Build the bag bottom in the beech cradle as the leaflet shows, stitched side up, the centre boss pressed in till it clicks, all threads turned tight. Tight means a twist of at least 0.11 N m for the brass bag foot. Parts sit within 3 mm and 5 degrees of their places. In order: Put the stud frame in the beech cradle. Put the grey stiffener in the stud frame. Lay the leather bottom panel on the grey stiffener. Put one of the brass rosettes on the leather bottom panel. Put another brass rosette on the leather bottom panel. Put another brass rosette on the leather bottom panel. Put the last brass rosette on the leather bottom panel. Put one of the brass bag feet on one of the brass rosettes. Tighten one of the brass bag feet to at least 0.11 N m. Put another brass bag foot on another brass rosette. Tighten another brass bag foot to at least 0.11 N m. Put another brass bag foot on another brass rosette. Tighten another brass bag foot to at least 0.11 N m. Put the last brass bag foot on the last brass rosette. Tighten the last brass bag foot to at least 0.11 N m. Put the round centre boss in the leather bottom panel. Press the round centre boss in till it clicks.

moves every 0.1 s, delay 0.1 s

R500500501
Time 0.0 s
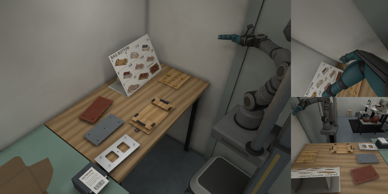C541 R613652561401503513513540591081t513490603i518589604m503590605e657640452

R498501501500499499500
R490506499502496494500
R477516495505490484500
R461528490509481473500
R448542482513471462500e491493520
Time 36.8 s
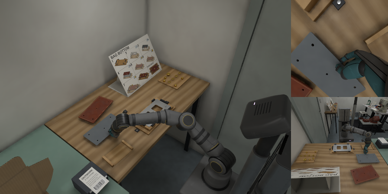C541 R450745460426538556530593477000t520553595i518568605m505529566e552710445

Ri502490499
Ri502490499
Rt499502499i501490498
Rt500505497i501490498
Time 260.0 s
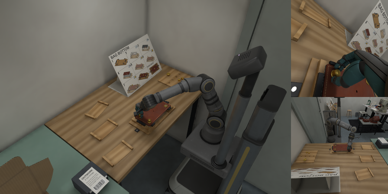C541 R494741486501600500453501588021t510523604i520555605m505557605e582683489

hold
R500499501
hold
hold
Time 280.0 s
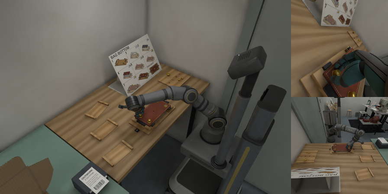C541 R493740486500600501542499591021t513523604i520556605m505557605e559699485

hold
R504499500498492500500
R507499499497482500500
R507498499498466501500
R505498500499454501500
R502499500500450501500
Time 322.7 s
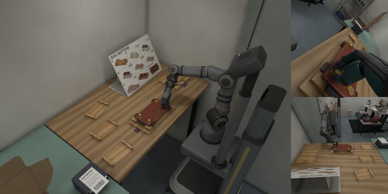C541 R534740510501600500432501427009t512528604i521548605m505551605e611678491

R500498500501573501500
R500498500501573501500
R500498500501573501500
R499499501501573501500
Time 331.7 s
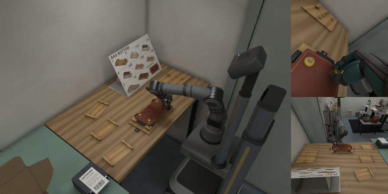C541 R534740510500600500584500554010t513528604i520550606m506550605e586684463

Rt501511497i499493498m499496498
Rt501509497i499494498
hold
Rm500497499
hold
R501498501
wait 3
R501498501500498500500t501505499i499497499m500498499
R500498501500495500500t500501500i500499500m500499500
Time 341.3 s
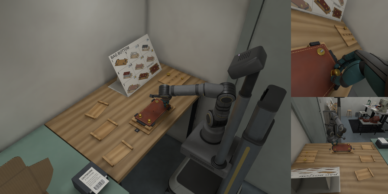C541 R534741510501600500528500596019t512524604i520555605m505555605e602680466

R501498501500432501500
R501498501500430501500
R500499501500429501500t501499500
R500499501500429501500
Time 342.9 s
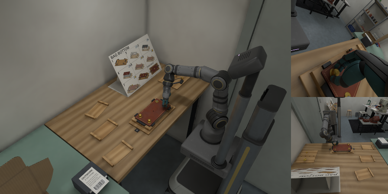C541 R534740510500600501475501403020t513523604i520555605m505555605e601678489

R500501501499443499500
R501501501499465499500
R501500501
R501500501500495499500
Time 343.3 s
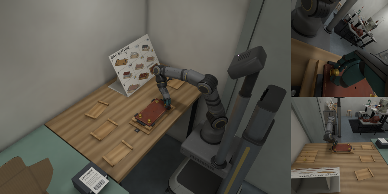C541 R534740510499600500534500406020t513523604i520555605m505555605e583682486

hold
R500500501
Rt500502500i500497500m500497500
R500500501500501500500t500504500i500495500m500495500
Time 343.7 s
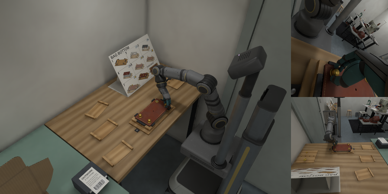C541 R534740510500600500536500407020t513523604i520555605m505555605e582683486

R500500501500503500500
R500500501500504500500t500504500i500495500m500495500
R500499501500506500500t500499500m500495500
R500499501500509500500t500499500i499499500m500499500
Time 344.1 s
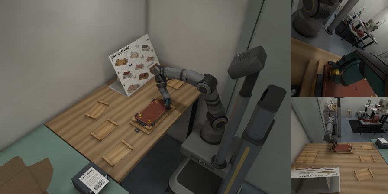C541 R534740510500600500533500406012t513526604i521551606m505550605e582683486

R500500501500515500500t500505499i499497499m500499499
R500500501500526500500t501512497i499496498m500497498
R501500501500538501500t502515496i499494498m500495497
R501499500500553501500t502513496
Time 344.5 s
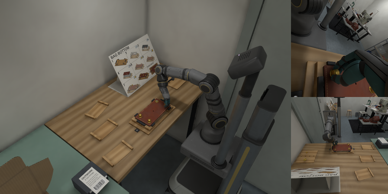C541 R534740510500600500514500401011t512527604i520550605m505549605e585682486

R501499500500563501500t502513496i498493498m500494498
R501499500499570500500
R500500500499572500500
R500500501499573501500
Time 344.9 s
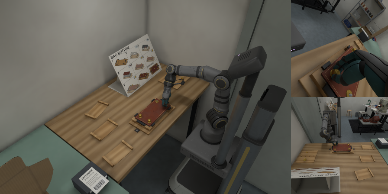C541 R534741510501600501447501415010t512527604i520550605m505549605e604678489

R500499501500573501500
R500499501501573501500
R500499500501573501500
R500499500501573501500
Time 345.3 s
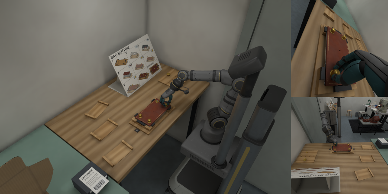C541 R534741510501600500402501482010t512527604i520550606m505549605e627681488

R499499500501573501500
R499500501501573501500
R499500501501573501500
R499500501501573500500
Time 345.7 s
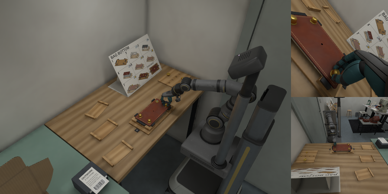C541 R534740510501600499420501560010t512527604i520550606m505550605e629683470

R499500501501573500500t504513496m499493497
R499500501501574500500
R499500501501571500500
R499500501500562500500
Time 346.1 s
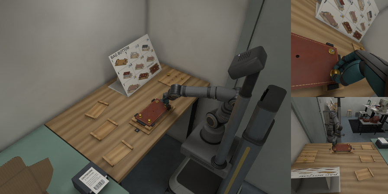C541 R534741510500600500489500599010t513527604i520550606m505549605e615683459

R500500501500552500500
R500499501500545500500e465494534
R500498501500546500500e461504506
R500498501500551500500
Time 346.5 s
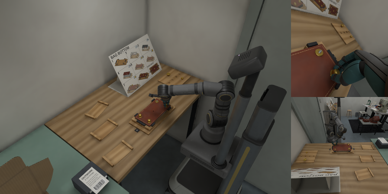C541 R534741510500600500547500588010t513527604i520550606m504549605e601680469

R500500501499552500500
R499502501499538499500
R499501501
Rt501513496m500495498
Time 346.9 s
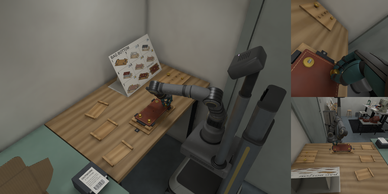C541 R534741510500600501583500556009t514527604i520550606m504548605e586685463

hold
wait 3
R500499501500498501500t500509497i499495498m500497498
R500499501500495501500t500503499i500498499m500499499
R500499501500489500500t500499500i500501500m500501500
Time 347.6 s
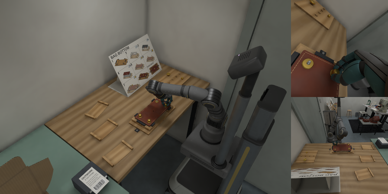C541 R534741510500600500586500551010t514527604i520550606m504549605e584686462

R501499501500482500500t500498500i500501500m500501500e519490508
R501499501500473500500t500498500i500502500m500502500
R501499501500465500500t500498500i500502500m500503500
R500500501500459500500t500497500i500504500m500504500e540485521
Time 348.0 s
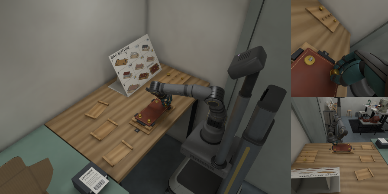C541 R534741510500600500579500562013t514525604i520552606m504550605e589683464

R499502501500454500500t500497500e541493501
R499502500500449499500t500498500m500503500
R500500500500445500500t499500500
R501498500500443500500m501501500
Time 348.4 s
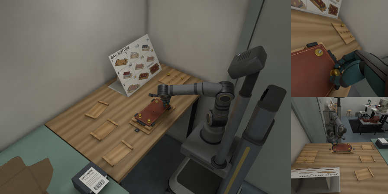C541 R534741510500600500536500593021t514522604i520556606m504554605e602680466

R501498501500442501500
R500498501500445501500
R500499501501460501500
hold
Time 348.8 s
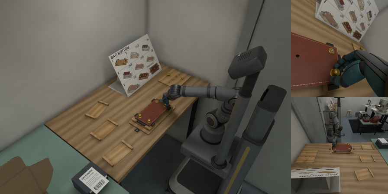C541 R534741510500600500480500598021t513522604i520556606m505555605e617683460

hold
R500500501500498500500
R500500501
hold
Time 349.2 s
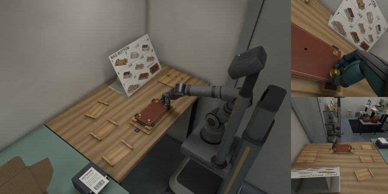C541 R534741510499600500454499589021t513522604i520556606m505555605e621683460

hold
R500499502499501499500t500505500i500494500m500495500
R499499502499502499500
R499499502499504499500t500505500i500493500m500495500
R499500502500506500500t500505500i500498499m500495500
R500500501500509500500t500502500i499497499m500499500
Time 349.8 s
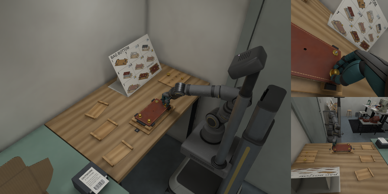C541 R534740510500600499456501590013t513526605i520551606m505551605e620683461

R500500501500514500500t501510497i499494498m500496498
R500500501500525500500t502519493i498490497m499493496
R500500501500536500500t503524490i498487496m499490495
R500500501500544500500i497488495
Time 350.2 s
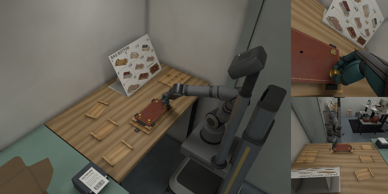C541 R534740510500600499470501595010t512527605i521550606m505550605e617683460

R500499501500547500500t504522491i497487495m500489495
R500500501500548500500e461491529
R499500502500547500500e462492540
R499498502500543500500e466496530
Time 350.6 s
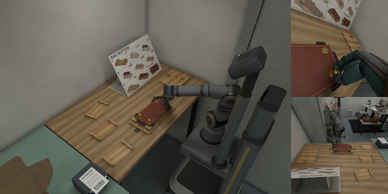C541 R534741510501600500520500598009t511528604i521549606m505550605e606680465

R500498502500538501500
R500498501500536501500t507523490
R500499501500538500500
R500501501499540500500t509517494i498492497m498491496
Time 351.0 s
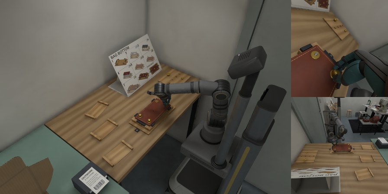C541 R534740510500600500562500579009t509528604i521548605m506550605e595680470

R500501501499530500500
R500501501499518500500t510517494
Rt510519493i497490497m500491496
Rt510521492i497489496
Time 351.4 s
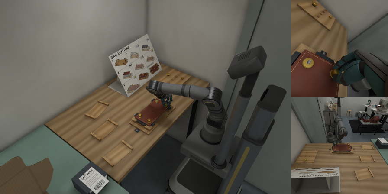C541 R534741510500600500586500552008t509528604i521549605m504549605e584685463

R500499502500500500500t510523490i496487495m500490495
hold
R499499502500498500500t505512497i498493498m500495498
R500499502500497500500t500499500i501500500m501500500
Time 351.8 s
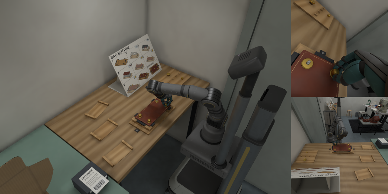C541 R534741510501600500587500550008t510529604i521549606m505548605e583686463

R500499502500492501500t500499500i501501500m500501500e509495505
R500499502500485501500t500498500i500501500m500502500
R500499502500478501500t501498500i500502500m500502500
R500499502500472500500t501498500i500503500m500503500e529486517
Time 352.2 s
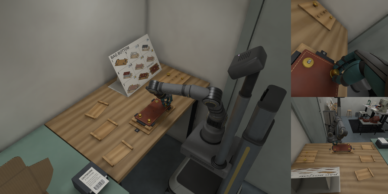C541 R534741510500600500584500554011t509526604i521551606m505550605e586685464

R500499501500469500500t502496500i499506500m500505500
R500500501500467500500t502497500i499504499e534486529
R499502501500464500500t502498500e532492509
R499503501500460499500t502500500m501501500
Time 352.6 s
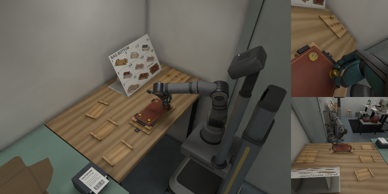C541 R534740510500600500564500577019t510523604i521555606m505554605e596680470

R500501500500456499500
R500498500500453500500
R500498500500451501500
R500498501500450501500
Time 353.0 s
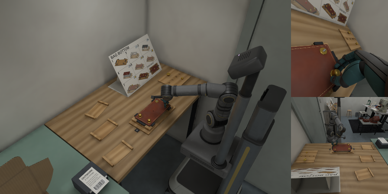C541 R534741510501600500523500597021t512522604i520556605m506556605e606680464

R501499501500458501500
R501499501500473500500
hold
R500500501500496500500
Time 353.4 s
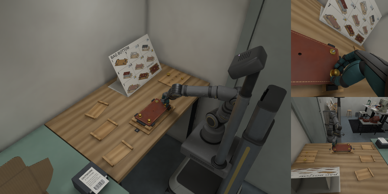C541 R534740510500600500469500595021t513523604i520556605m506556605e618683460

hold
hold
R500499502500501500500t500503500i500497500m500497500
R500499502500502500500t500505500i500495500m500495500
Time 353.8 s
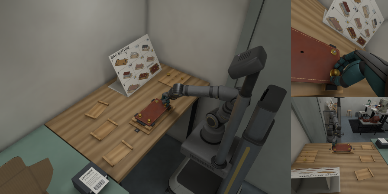C541 R534740510500600500465500594021t513523604i520556605m506556605e619683460

R500499502500504500500i500495500m500495500
R500500501500506500500t500504500i500495500m500494500
R500500501500509500500t500499500i500495500m500494500
R500500501500514500500i500494500m500499500
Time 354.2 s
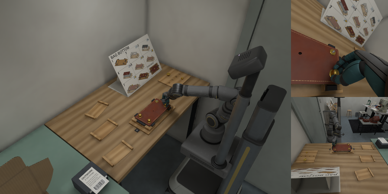C541 R534740510500600500470500595013t513525605i520551606m506551606e618683460

R500500501500525500500t501509497i499496498m499496497
R500500501499536500500t502520494i498494497m499493496
R500500501500542500500
R500500501500543500500
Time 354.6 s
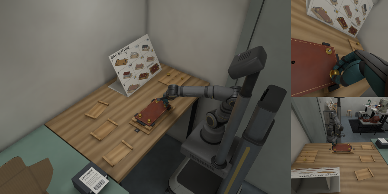C541 R534740510500600500498500600010t511527604i520549605m505549605e613682461

R500500501500540500500t505517494i498493497m500492496e468492531
R500500502500536500500t507518493e472493537
R500498502500534500500t508521492i498491497m499489495e473498525
R500498502500534501500t509522491m498488494
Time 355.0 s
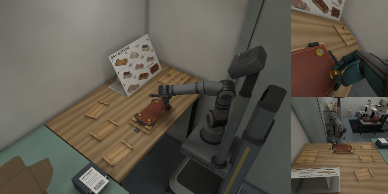C541 R534741510500600500542500591009t508528604i520548605m506550605e602679469

R500498501500535501500t510522491
R500500501499538500500i498491496m499489495
R499501501499538500500i498490496m501492496
R499502502499530499500
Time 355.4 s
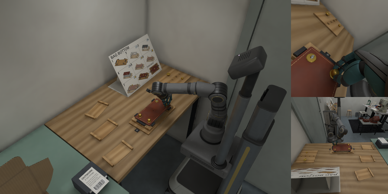C541 R534740510500600500574500567007t508529603i521549605m504547604e592681468

Rt512521492i497489495
hold
hold
Rt514520492i496488495m499491496
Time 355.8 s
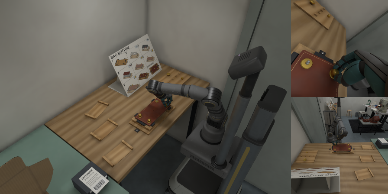C541 R534740510501600500586499550006t507530603i521549605m506548604e584686463

R499499503500500501500
Rt515521492
hold
R500500502500500500500
Rt516521491
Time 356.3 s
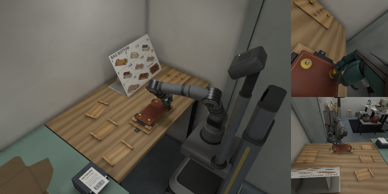C541 R534740510501600500587500550006t508529603i519550605m506547604e584685463

hold
hold
Ri498486494m499498499
hold
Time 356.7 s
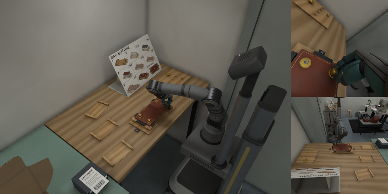C541 R534740509501600500587499550004t510530604i519550605m505542602e584685463

R498500504500499500500t508512496i499492497m500500499
R498499505500497501500t501501500i500499500m501500500
R497499505500492501500t500499500i500501500m500501500
R498499505500486502500t501498500i500501500m500501500
R498500505500479501500t501498500i500502500m500502500
